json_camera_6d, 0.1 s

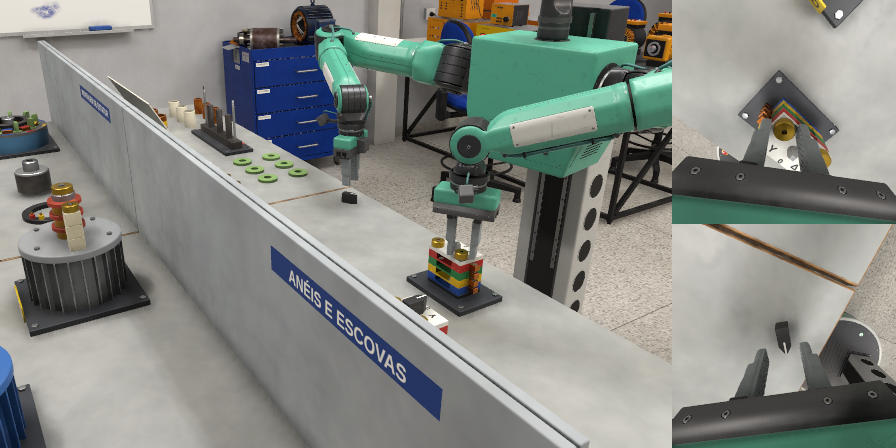R 38 -120 1643, -1 92 40, 45 -36 82, 38. L 233 47 1163, -1 92 40, -91 -17 38, 31. Base. Camera 622, 1 -91 -40
{"right": {"position": [0.038, -0.120, 1.643], "rotation": [-0.894, -0.185, 0.409, 0.449, -0.356, 0.820], "gripper": 0.038}, "left": {"position": [0.233, 0.047, 1.163], "rotation": [-0.414, 0.358, -0.837, -0.910, -0.171, 0.377], "gripper": 0.031}, "base": [0.000, 0.000, 0.000]}

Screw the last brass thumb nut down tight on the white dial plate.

{"right": {"position": [0.038, -0.120, 1.643], "rotation": [-0.894, -0.184, 0.410, 0.449, -0.355, 0.820], "gripper": 0.038}, "left": {"position": [0.233, 0.048, 1.163], "rotation": [0.063, 0.391, -0.918, -0.998, 0.015, -0.062], "gripper": 0.031}, "base": [0.000, 0.000, 0.000]}
